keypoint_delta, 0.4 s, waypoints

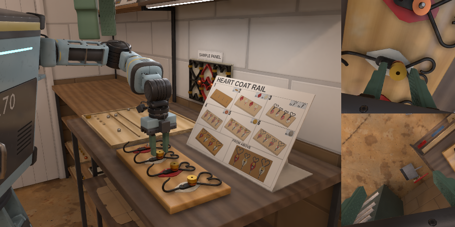R -87 0 376, 0 100 0, -4 0 100, 110. L -44 401 910, 0 100 1, 83 0 56, 36. Base. Camera 457, 0 29 96, 100 2 0

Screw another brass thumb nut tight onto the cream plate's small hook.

R499499500501500500501500500 L501499500457499525542500476 B500500500
